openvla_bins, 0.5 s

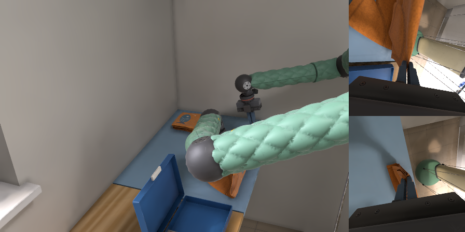R 387 33 1756, 27 90 35, 88 -8 -47, 4. L 242 192 1449, 47 85 22, 79 -30 -54, 5. Base. Camera 1008, -5 -89 -45

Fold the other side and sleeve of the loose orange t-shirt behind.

122 136 135 127 129 127 14 121 139 136 128 128 128 15 128 128 128
